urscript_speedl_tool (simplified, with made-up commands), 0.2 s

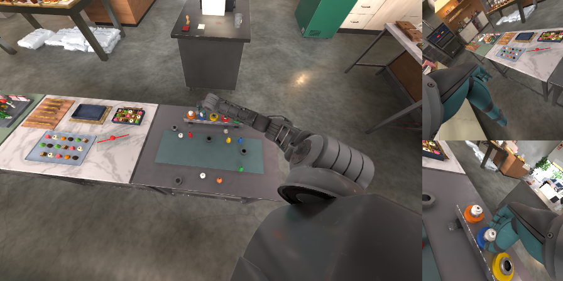R -60 738 598, 0 100 1, -45 0 89, 41, tips 14 18 125, 24 75 125, 6 75 126, -10 42 62. L -487 381 -119, 0 100 0, 86 0 -50, 96, tips 15 12 123, 21 -106 124, 4 -106 125, -13 -107 122. Base. Head -60 62. Camera 818, 0 88 47, 100 0 0

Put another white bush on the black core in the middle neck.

right: speedl(in_tool([0.000, 0.000, 0.000, 0.00, 0.00, 0.00]), a=5)
right: rq_move(147)
right: set_thumb([0.000, 0.000, 0.000])
right: set_index([0.000, 0.000, 0.000])
right: set_middle([0.000, 0.000, 0.000])
right: set_ring([0.000, -0.001, 0.005])
left: speedl(in_tool([0.000, 0.000, 0.000, 0.00, 0.00, 0.00]), a=5)
left: rq_move(0)
left: set_thumb([0.000, 0.000, 0.000])
left: set_index([0.000, 0.000, 0.000])
left: set_middle([0.000, 0.000, 0.000])
left: set_ring([0.000, 0.000, 0.000])
set_base([0.000, 0.000, 0.00])
set_head([0.00, 0.00])
